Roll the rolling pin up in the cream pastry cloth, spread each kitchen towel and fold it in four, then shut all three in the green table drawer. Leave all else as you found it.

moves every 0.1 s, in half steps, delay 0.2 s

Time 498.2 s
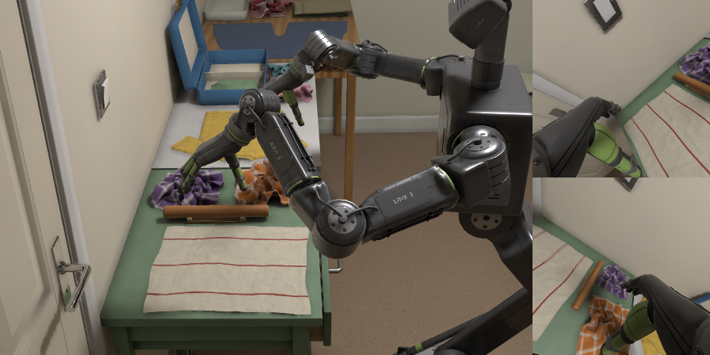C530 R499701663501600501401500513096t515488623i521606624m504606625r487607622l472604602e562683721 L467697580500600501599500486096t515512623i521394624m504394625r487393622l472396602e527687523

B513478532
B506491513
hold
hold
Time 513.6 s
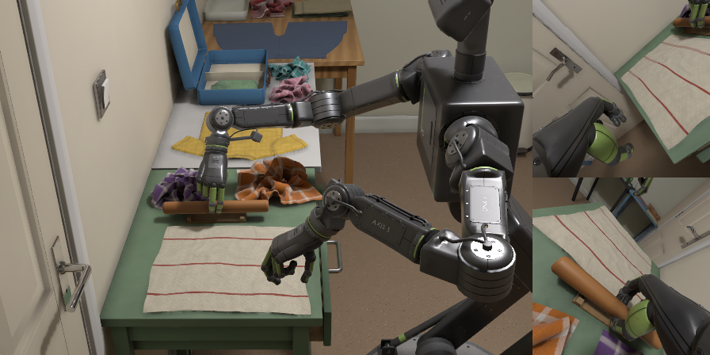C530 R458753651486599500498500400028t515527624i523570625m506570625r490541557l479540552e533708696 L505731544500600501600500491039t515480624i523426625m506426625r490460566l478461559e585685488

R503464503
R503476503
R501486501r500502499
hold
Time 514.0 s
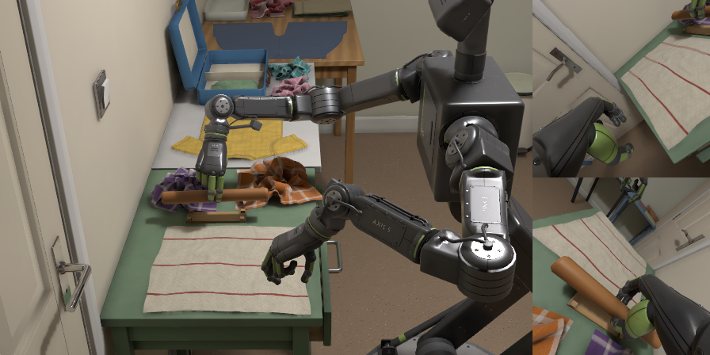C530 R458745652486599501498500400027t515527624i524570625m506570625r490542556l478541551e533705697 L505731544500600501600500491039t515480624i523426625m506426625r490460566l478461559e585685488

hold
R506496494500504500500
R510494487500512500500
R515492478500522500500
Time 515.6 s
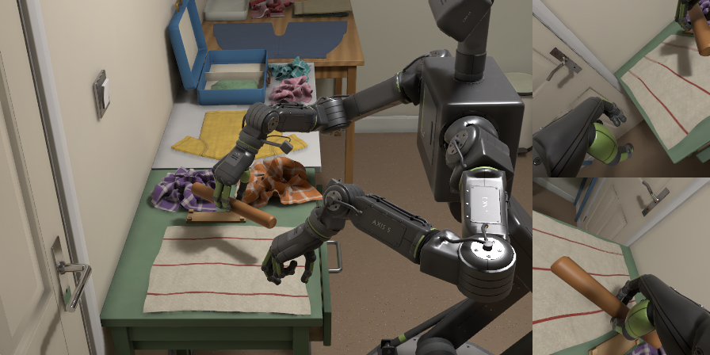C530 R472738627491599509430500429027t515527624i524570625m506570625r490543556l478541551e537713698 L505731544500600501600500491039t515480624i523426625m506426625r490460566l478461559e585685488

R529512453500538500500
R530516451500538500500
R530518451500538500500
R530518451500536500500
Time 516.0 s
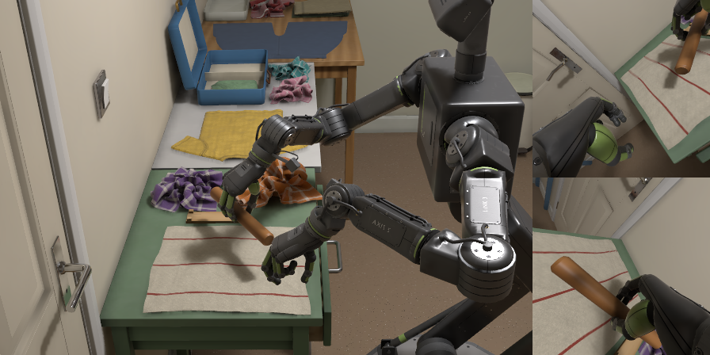C530 R478740617494599512412500452027t515527624i524570625m506570625r490543556l478541551e537717689 L505731544500600501600500491039t515480624i523426625m506426625r490460566l478461559e585685488

R530518451500536500500
R528518450500538500500e503502431
R529518453501538499500e496488438
R526518458500532500500e493482449
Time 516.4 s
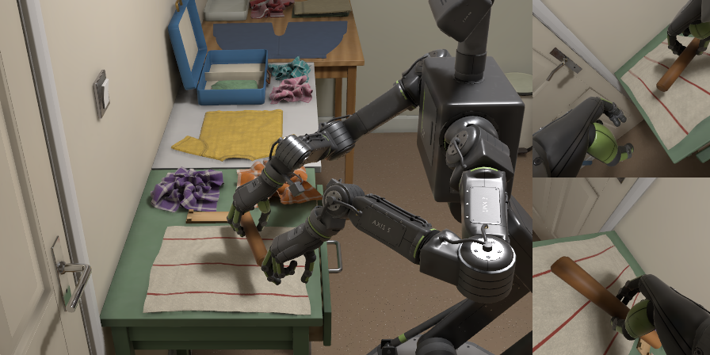C530 R484745606497599513402500478027t515527624i524570625m506570625r490543556l478541551e538720675 L505731544500600501600500491039t515480624i523426625m506426625r490460566l478461559e585685488

R520522467500526500500e493482461
R514526480500516500500e494486478
R505528491e493488493
R503530500500502500500e493488504
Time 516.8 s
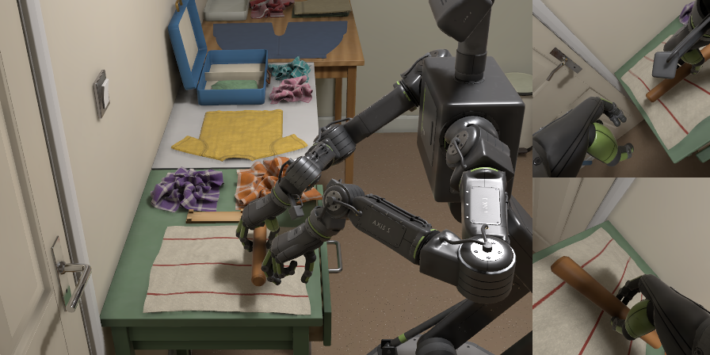C530 R489750597501599514400500501027t515527624i524570625m506570625r490543556l478541551e537717664 L505731544500600501600500491039t515480624i523426625m506426625r490460566l478461559e585685488

R503528503e493488504
R501522501e493490504
R501512501e496492502
R501504501m500489496e497496500
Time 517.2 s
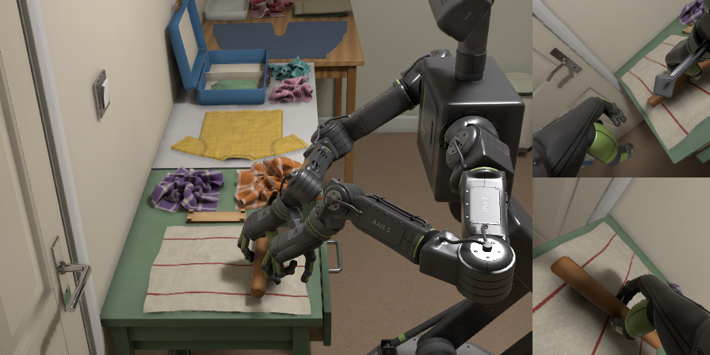C530 R489757597501599514400500503027t515527624i524570625m506570625r490543556l478541551e535715664 L505731544500600501600500491039t515480624i523426625m506426625r490460566l478461559e585685488

Re499498499
hold
hold
hold
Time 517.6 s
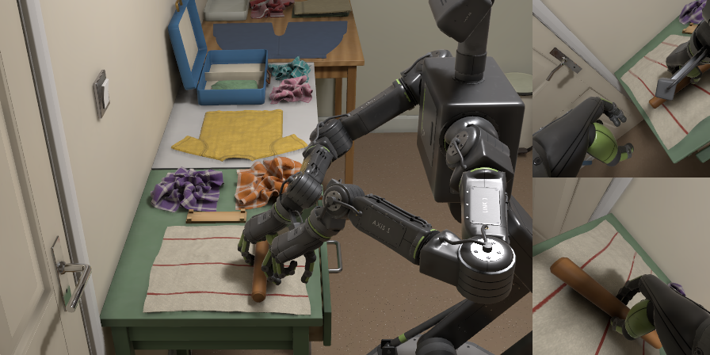C530 R489759597501599514400500502027t515527624i524570625m506569625r490543556l478541551e534714664 L505731544500600501600500491039t515480624i523426625m506426625r490460566l478461559e585686488

Rt501514496i499495499m500492497
Rt500505499i500498500m500497499
Rt500499500i500501500m500501500e494490500
Rt500497500i500503500m500503500
Rt500496500i500505500m500505500
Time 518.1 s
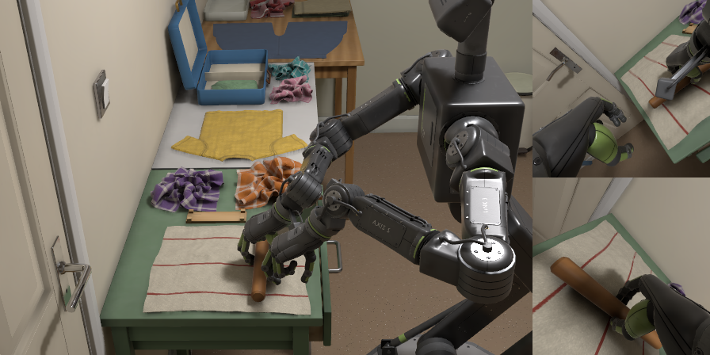C530 R489759597501599514400501502029t515526624i524571625m507570625r490543556l478541551e534714664 L505731544500600501600500491039t515480624i523426625m506426625r490460566l478461559e585686488

Rt500491500i500507500m500507500r500498504l500499503
Ri500503500m500505500
Ri500501500m500502500r500498507l501498506
Rr500499504l501499503
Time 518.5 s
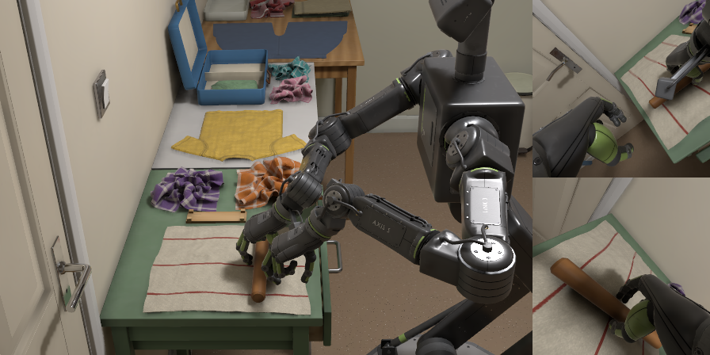C530 R489759597501599514400500502042t515519624i524577625m507577625r490542558l478541552e534713665 L505731544500600501600500491039t515480624i523426625m506426625r490460566l478461559e585686488

Rr500500504e497492500
R501496501r500500502l500500502
R501486501r500500502e492482500
R504478501r500500502e486474503
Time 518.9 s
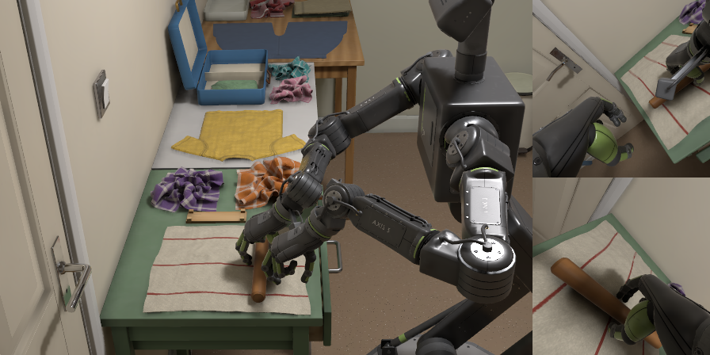C530 R489759597501599514400500502046t515516624i524577625m507578625r490541564l479539556e533712665 L505731544500600501600500491039t515480624i523426625m506426625r490460566l478461559e585686488

R503460503l500500502e479458505
R504446504497500500500e475444509
R512446517e475440526
R525458535496498499500r500499500e483460544 L502498504
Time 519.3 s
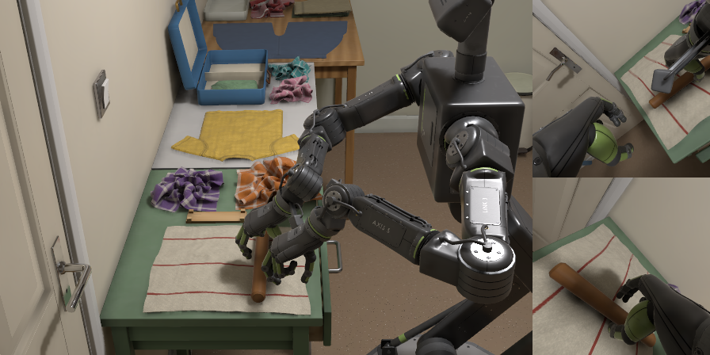C530 R489753597501599514400500502046t515516624i524577625m507578625r490541566l478539559e530707666 L505731544500600501600500491039t515480624i523426625m506426625r490460566l478461559e585686488

R541476558492496500500e495490572 L505506515
R557490576490494502500e507508595 L508518530499500501500
R563500588489494500500 L513538551
R563504588490494499500 L517552566
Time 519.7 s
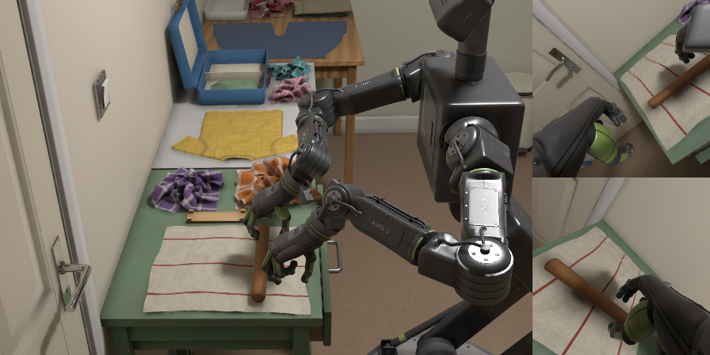C530 R496745606500600509400500500046t515516624i524577625m507578625r490540566l478539560e527698676 L506732546500600501600500491039t515480624i523426625m506426625r490460566l478461559e584686488

R557510579492496500500 L519562570
R548518565492496500500 L516564562e471562530
R534534543 L512562542e484546523
R518542522 L508556521
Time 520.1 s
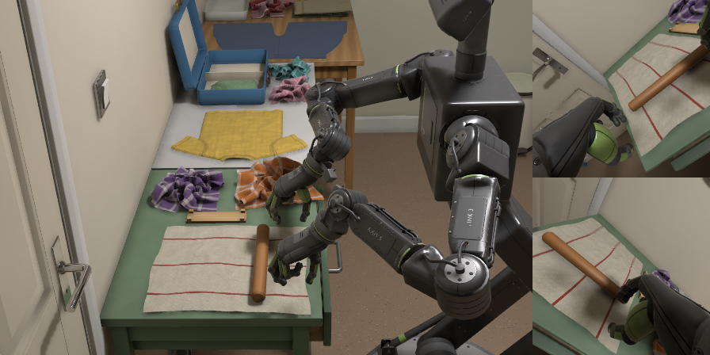C530 R508747623499600501400499496046t515516624i524577625m507578625r490540566l478539560e532702699 L509744559500600500600500491039t515480624i523426625m506426625r490460566l478461559e578698493

R506538508e509512508 L504542507
R501526501 L501526501
R501512501 L501512501
L501502501497500500500
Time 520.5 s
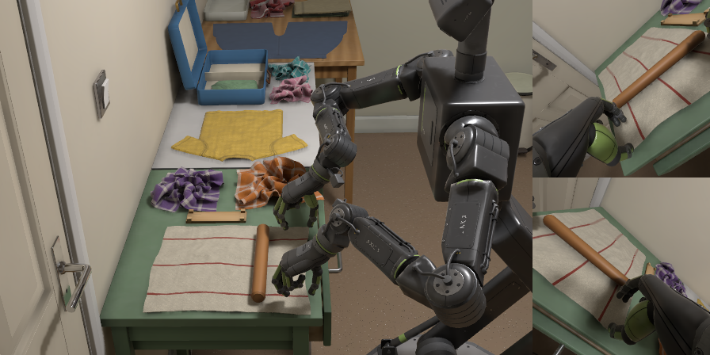C530 R512755627500600500400500496046t515516624i524577625m507578625r490540566l478539560e537706706 L510755563500600500600500491039t515480624i523426625m506426625r490460566l478461559e577706496

hold
hold
hold
hold
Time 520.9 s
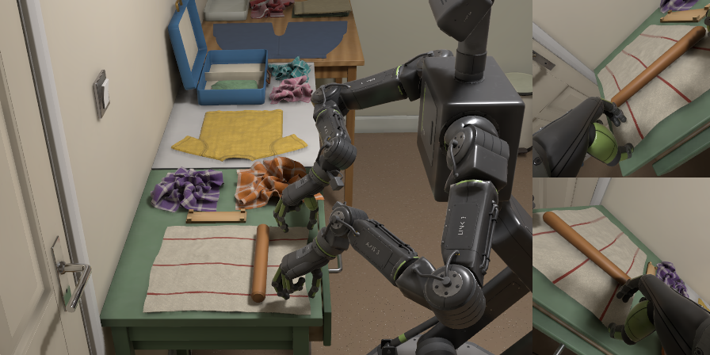C530 R512756627500600500400500496046t515516624i524577625m507578625r490540566l478539560e537707706 L510756563500600499600500491039t515480624i523426625m506426625r490460566l478461559e577707497

hold
R499496501
hold
R501498501
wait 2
R501502501t500503500i500499500m500499500 L500504503
R503510503t500509499i500496500m499496499r500501499l501500499 L500514503
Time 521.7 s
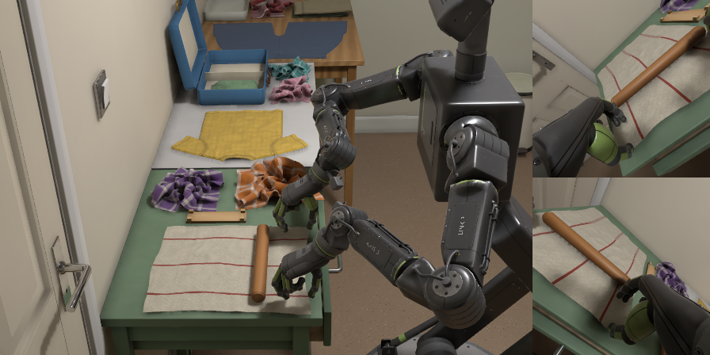C530 R511756627500600500400500496046t515516624i524577625m507578625r490540566l478539560e537706706 L510756563500600499600500491039t515480624i523426625m506426625r490460566l478461559e577707497

R503514503t500504500i500499500m500498500r500501500l501500500 L500518503
R501512501t500510499i500495500m500494499r500500498l500500498 L500516503
R501512501t500497500i500500501m500500501r500500501l500500501 L501512501
R503510503l500500501 L501508501
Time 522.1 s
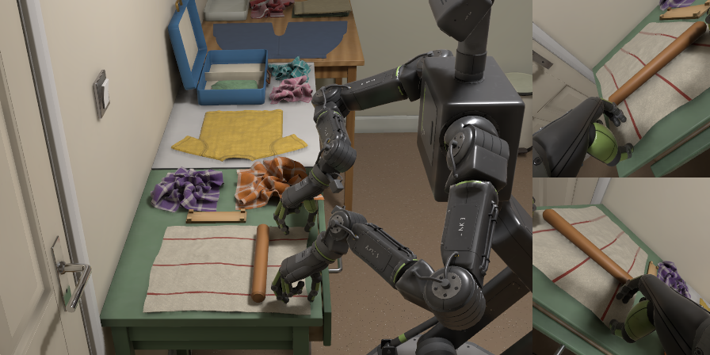C530 R512759627500600500400500496038t515522624i524575625m506575625r490541565l479539559e537707706 L509760564500600499600500491039t515480624i523426625m506426625r490460566l478461559e577709497

R503508503t500494501i500502500 L501506501
R501506501 L503508500
R500506500
R500506500 L503506500i501498500
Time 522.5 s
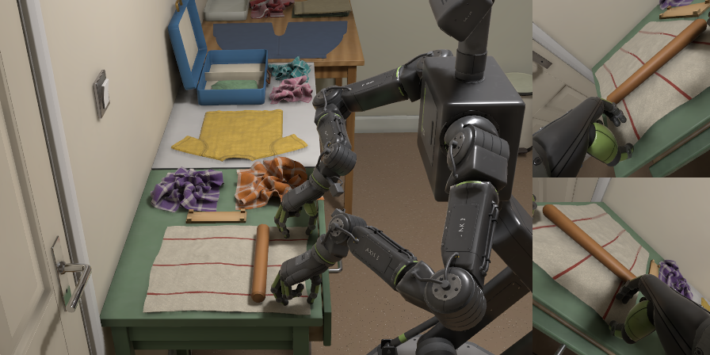C530 R512761627500600500400500496040t515519624i524574626m506575626r490540566l479539560e538709706 L509761564499600499600501491039t515480624i523427625m506426625r490460566l478461559e577709498

R501506501
Lt500501500
R501504501499500499500 Lt500501501
hold
Rt500501500 Li500498501
